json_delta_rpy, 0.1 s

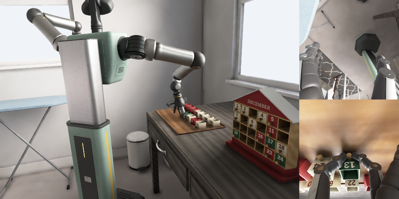R 471 -367 803, 11 -17 -98, 79 61 -2, 10, tips 0 -15 145, 23 102 129, 0 13 147, -23 102 129. L 359 431 1196, 0 0 -100, 0 -100 0, 126, tips 0 76 145, 23 -74 147, 0 -74 147, -23 -74 147. Base. Camera -940 -756 1303, 88 41 -24, 40 -91 -5

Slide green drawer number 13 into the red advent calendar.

{"right": {"grip": 0.00, "thumb": {"thumb_x": 0.0, "thumb_y": 4.1, "thumb_z": -2.8}, "index": {"index_x": 0.0, "index_y": -2.5, "index_z": 2.0}, "middle": {"middle_x": 0.0, "middle_y": -7.4, "middle_z": -4.3}, "ring": {"ring_x": 0.0, "ring_y": -2.6, "ring_z": 2.1}}}
